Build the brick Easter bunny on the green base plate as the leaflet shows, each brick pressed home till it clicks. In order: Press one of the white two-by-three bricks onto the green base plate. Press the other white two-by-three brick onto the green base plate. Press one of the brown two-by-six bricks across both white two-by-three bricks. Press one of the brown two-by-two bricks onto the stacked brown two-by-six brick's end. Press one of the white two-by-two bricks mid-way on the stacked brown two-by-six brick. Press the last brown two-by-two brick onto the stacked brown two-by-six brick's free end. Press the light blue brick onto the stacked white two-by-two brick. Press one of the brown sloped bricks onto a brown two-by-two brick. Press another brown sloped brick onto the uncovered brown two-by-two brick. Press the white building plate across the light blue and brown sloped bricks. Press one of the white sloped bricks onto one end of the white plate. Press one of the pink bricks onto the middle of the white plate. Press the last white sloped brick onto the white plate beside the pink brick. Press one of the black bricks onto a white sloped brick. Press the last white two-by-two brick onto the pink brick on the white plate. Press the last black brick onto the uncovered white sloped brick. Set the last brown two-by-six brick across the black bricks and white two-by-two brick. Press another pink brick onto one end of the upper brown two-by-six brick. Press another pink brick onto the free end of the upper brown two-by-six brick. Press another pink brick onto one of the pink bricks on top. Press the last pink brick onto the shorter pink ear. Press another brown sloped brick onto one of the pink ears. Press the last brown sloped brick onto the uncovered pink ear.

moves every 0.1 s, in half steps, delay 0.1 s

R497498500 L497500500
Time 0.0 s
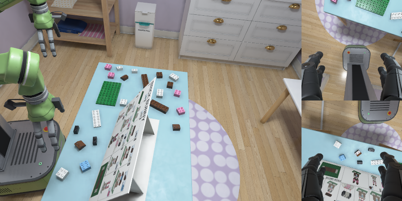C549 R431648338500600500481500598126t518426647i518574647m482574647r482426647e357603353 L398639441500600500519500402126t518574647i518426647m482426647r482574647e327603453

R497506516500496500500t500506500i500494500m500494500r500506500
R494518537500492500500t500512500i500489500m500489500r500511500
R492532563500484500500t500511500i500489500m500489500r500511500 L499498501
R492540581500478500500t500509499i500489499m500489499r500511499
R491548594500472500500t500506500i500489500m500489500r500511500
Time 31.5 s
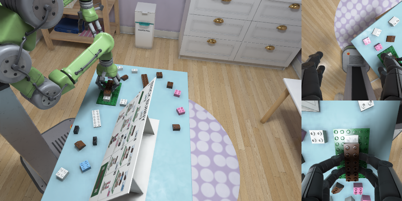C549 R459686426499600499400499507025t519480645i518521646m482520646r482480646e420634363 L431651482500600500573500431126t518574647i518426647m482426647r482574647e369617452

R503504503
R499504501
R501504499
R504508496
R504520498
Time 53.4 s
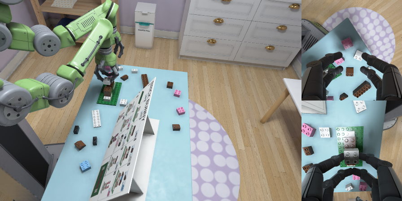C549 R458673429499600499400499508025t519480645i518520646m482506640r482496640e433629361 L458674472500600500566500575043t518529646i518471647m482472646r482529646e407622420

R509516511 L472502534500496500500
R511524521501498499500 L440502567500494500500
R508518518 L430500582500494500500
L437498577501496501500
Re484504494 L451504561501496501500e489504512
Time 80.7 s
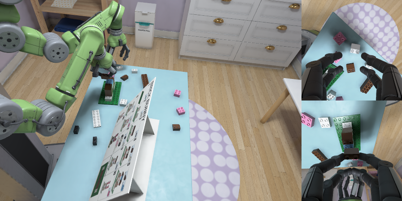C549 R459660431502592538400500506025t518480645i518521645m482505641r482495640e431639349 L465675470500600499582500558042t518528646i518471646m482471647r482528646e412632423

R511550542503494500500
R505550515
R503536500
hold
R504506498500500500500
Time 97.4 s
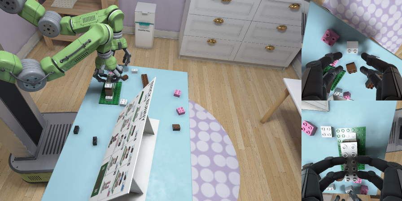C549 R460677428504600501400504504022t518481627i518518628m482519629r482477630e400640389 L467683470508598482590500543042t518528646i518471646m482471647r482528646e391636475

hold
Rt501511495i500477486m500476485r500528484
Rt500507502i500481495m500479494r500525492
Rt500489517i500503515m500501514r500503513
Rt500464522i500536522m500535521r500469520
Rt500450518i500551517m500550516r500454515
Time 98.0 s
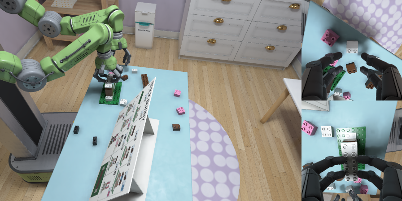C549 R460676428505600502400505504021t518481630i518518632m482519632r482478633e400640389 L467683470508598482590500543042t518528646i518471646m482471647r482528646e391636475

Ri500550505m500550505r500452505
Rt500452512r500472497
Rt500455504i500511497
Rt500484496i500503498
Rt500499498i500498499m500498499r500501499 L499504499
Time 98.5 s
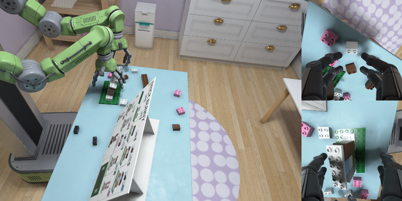C549 R460680428503600500400503504125t519432649i518573648m482573647r482427647e399641389 L468684470508598482590500543042t518528646i518471646m482471647r482528646e391636475

R497490489t500513499i500492499m500492499r500508499 L497520500
R497482473500502500500t500517500i500489499m500489499r500511499 L501538501
R497488446500506500500t500512500i500489500m500490500r500511500 L504546501
R495498424500510503500t500506500i500489500m500489500r500512500 L506542500t500498500i500502500m500503500r500498500
R487504409500514503500t500503500i500488500m500488500r500513500e439490454 L506526500t500492500i500508500m500508500r500492500e473510497
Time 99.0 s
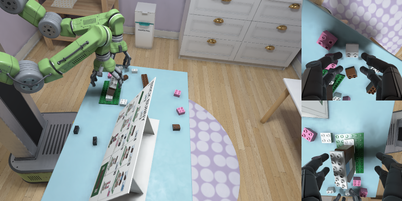C549 R458677422504600501400504506105t519441646i518562647m482563647r482437646e397641386 L467689470508598482590500543042t518528646i518471646m482471647r482528646e390638475

R477502405499516501500t500503500i500488500m500489500r500512500e450492469 L504514498t500489500i500511500m500511500r500489500e473506497
R458502412497516503500t500504500i500488500m500489500r500505500 Lt500495500i500510500m500505500
R440504423499516501500t500506500i500488500m500489500r500497500 Lt501500500i500499500m500505500r500496500
R425504436499518501500t500508500i500488500m500489500r500495500 Lt500493497i500509497m500509497r500493497
R416502450499518504500t500509500i500488500m500488500 L504504501t500478491i500527488m500527487r500475488
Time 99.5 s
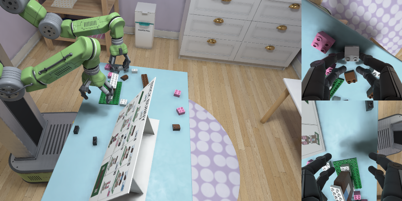C549 R449676399502600501402502519082t519448647i518545647m482547647r482450647e383641376 L468692470508598482590500543029t518522647i518477647m482480647r482518646e390638475

R414502464499514504500t500509500i500488500m500488500 L504484501t500467484i500543476m500540475r500461476
R421502475499512504500t500508500i500489500m500488500 L504462498500496500500t500466481i500547470m500536474r500464475
R437504481497508503500t500508500i500495500m500495500 L502444494500478500500t500466482i500548471m500530480r500470480
R454504486499506501500t500511500i500496500m500495500 L502438489500458500500t500468483i500546473m500527482r500472482
R477504493t500512500m500496500 L500442482500444500500t500470485i500544475m500526484r500474484
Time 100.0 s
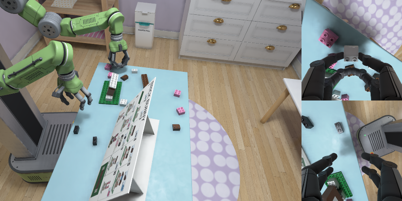C549 R428675390500600500405500532053t518461647i518529647m482531647r482446647e362640370 L468684470510598483587500549025t518518646i518478646m482496640r482505640e390637475

R493502499t500503499i500491498m500491498r500509500 L498452475500438500500t500471485i500543476m500525484r500475484
Rt500513496i500476492m500475492r500530498e465454488 L500460470499436501500t500472486i500542477m500524485r500476485
R504504501t500502500i500501500m500501500r500504500 L501466469499436501500t500473487i500540479m500522486r500477486
Rt500502501i500507502m500506502r500502500 L499472467499434501500i500540480m500522487r500478487
Rr500499500 L496476465500434500500t500474488i500539481m500521488r500479488
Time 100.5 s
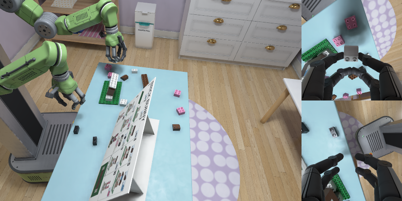C549 R425675389500600500405500533022t518476644i518514643m482514643r482464646e359639369 L467671464518598490549500587025t518518646i518478646m482495641r482505641e388637472

Rm500506501r500510500 L498478463501436501500
Rr500512500 L498480463500436500500
Rr500511500 L499484462499434501500t500475489i500538482m500520489r500480489
Rt500512497i500483495m500483495r500515497 L498488460499434501500t500476489i500537482m500519489r500481489
Rt500499500i500501500m500501500r500504500 L499490459500434500500i500536483m500518490
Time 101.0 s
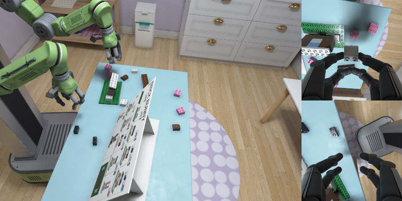C549 R425675389500600500405500533038t518473646i518527647m482527647r482468647e359639369 L465664454520598502491500600025t518519646i518478646m482495641r482505641e389636468

Rt500498501m500503501e474496490 L499492459500434500500t500477490i500535484m500517490r500483490e492484482
Ri500509502 L497498458499436501500i500534484
L496502456499436501500t500478491m500516491r500484491
Rt500499500m500501500 L497506455500436500500i500533485
L499510453500434500500
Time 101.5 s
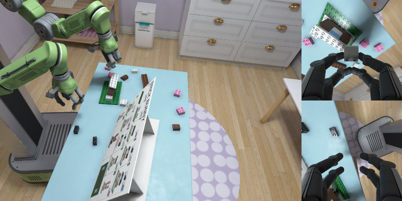C549 R425675389500600500405500533038t518473647i518527646m482527647r482473647e359639369 L463661442514598514432500573025t518519646i518478646m482495641r482506642e395632461

L497518452500434500500
L498522451500436500500t500479491i501532486m500514492r500485492
L498524448500436500500i501531487m500514493r500486493
L497526446499436499500t500480492i501530487m500513493r500487493
L497530455499448499500i501530487
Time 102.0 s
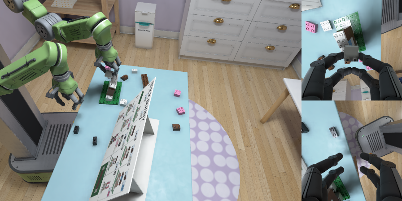C549 R425675388500600500405500533039t518473647i518527646m482527647r482473647e359639369 L461664429504598520403499522025t518519646i518478646m482495642r482506642e400627454

L499532467499466499500
L500524484500482500500
L502514494i501529488m500512494r500488494
hold
Lt500481492i501529488
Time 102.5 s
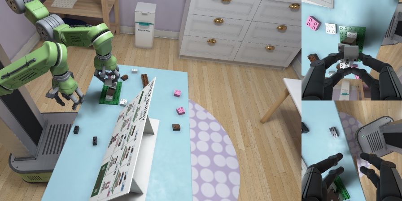C549 R425675388500600500405500533039t518473647i518527646m482527647r482473647e359639369 L460668424500598521400500500025t518519646i518478646m482495642r482506642e402628451

Li501529488
Li501528488
Li501528488
R504500501
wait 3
L503512503499504501500
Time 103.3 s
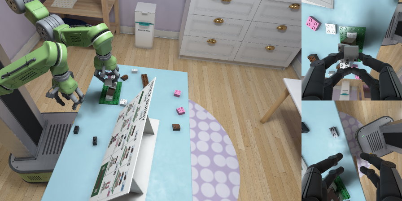C549 R425675388500600500405500533039t518473647i518527646m482527647r482473647e359639369 L460668424500598520400500500026t518519646i518478646m482495642r482506642e402628451

L503516505500506503500
L504518504e476496508
L504518501i501529488e476494506
L504518501t500479491i501529488m500513493r500487493e476496506
L504516504t500477491i501531487m500515492r500485492e478496507
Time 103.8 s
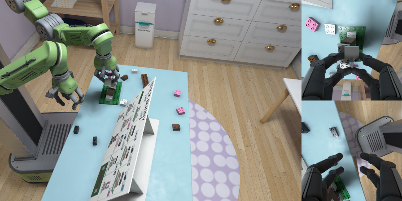C549 R425675388500600500405500533039t518473647i518527646m482527647r482473647e359639369 L460668424500598520400500503025t518520646i518479645m482495642r482506642e402627452

Re472496489 L502516504t500476490i501531487m500516491r500484491e475494507
L499516501t500476489i501532486m500517490r500483490
L500514500t500476490i501531487m500516491r500484491
L501516499
Re472496489 L503526500i501530487e478500504
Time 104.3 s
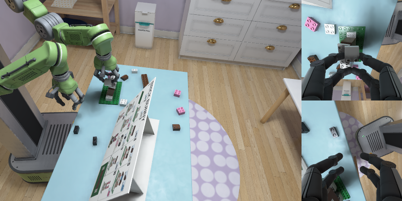C549 R425675388500600500405500533039t518473647i518527646m482527647r482473647e359639369 L460668424500598520400500503025t518520647i518479645m482495642r482506642e401626452

L504536501e475506507
L501534501i501529489e475508507
Le476508506
L501528501t500473488i500530488m500517490r500483490
Lr500482490
L501524501m500518490
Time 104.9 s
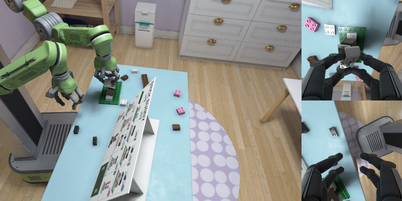C549 R425675389500600500405500533039t518473647i518527646m482527647r482473647e359639370 L460670424501598519400500502025t518522647i518481643m482495642r482506642e401626452

L503514500503500503500t500471487i500532487m500519489r500481489
L503506500501500501500i500532486m500520488r500480488
L504504498
L504504498
L503504500t500473487i500533485m500518489r500481489
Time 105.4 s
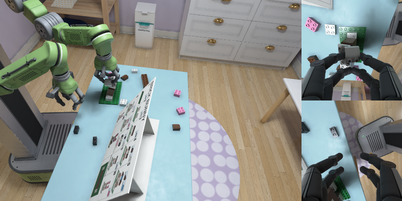C549 R425675388500600500405500533039t518473647i518527646m482527647r482473647e359640369 L460669424500598519400500502025t518521647i518480644m482495641r482505642e401626452

Lt500474489i500533486m500518490r500482490
hold
L506506500500500500500t500476490i500533485m500517491r500483491
L506508500t500478490i500532485m500516491r500484491
L506508500503502508500t500479491i500531486m500515492r500485492
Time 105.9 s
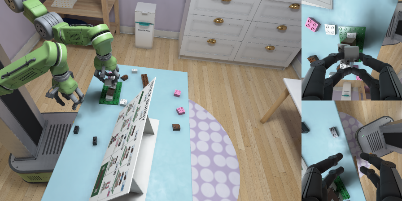C549 R425675388500600500405500533039t518473647i518527646m482527647r482473647e359639369 L460669424500598519400500502025t518520647i518479646m482495642r482506642e401625452

L506510500506502514500t501479492m500514493r500486493
L506512500506502511500
Re474496490 L506516500t500480492i500530487e485486502
Re474498490 L504516501m500513493r500487493e479490506
R503502503 L504514504i500528488m500512493
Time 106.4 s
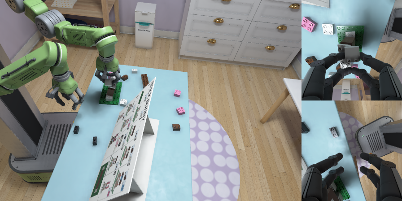C549 R425675388500600500405500533039t518473647i518527646m482527647r482473647e359640369 L461669424495597522400494504025t518521647i518480645m482495642r482506642e404621450

L502514504
L499514501i500527489m500512494r500488494
L500514500
L503516497t500480492i500528488
L503526500
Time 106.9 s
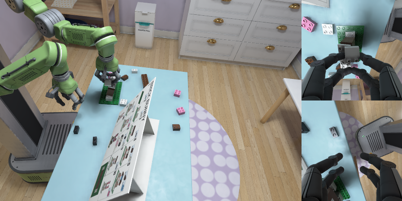C549 R425675389500600500405500533039t518473647i518527646m482527647r482473647e359640369 L461669424495597522400494504025t518521647i518480645m482495642r482506642e404621451

L501534501
L501532501500500503500t501476491i500529488m500514492r500485492
Lt501469486i500531486m500521487r500479487
L503528503t500464483i500535483m500525483r500475483
hold
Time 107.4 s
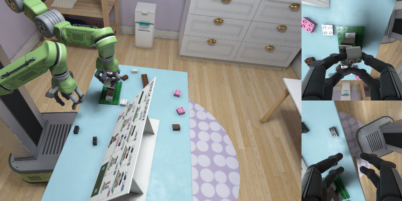C549 R424675389500600500405500533039t518473647i518527646m482527647r482473647e359640369 L461670424495598521400494504025t518524647i518484642m482495641r482505642e404622451

L501524501t500464482
L503516500501500501500i500535483m500525483r500475483
L503506500
L504502498t500464482i500537481m500526482r500473482
Lt500464482i500540479m500527482
L504506498t500466483i500541477
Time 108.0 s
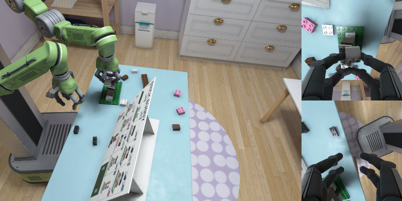C549 R425675389500600500405500533039t518473647i518527646m482527647r482473647e359640369 L461669424495598521400494504025t518522647i518481644m482495641r482505641e404622451

L503506500t500469485i500541478m500525484r500475484
Lt500471486i500539478m500523485r500477485
Lt500473488i500538481m500522487r500478487
Lt500474489i500536482m500520489r500480489
L504506501501500501500t500475489i500535482m500519489r500481489
L503508503504500504500i500535483
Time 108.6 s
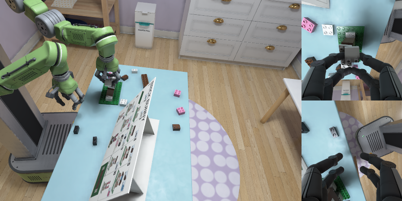C549 R425675388500600500405500533039t518473647i518527646m482527647r482473647e359640369 L461669424495598522400494504025t518521647i518480645m482495642r482505642e404622451

L503510500t500476490i500534484m500518490r500482490
L504514498i500533484m500517490r500483490
L506514500t500477491
L506512502
L503512503
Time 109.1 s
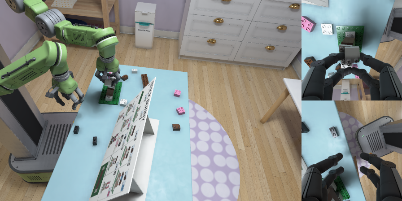C549 R425675389500600500405500533039t518473647i518527646m482527647r482473647e359640369 L461669424493597523400492503025t518521647i518480645m482495642r482505642e405621450

L500512503
L503512500m500516491r500484491
L504514498
L504524498
L504532501t501478491i500531485m500515491
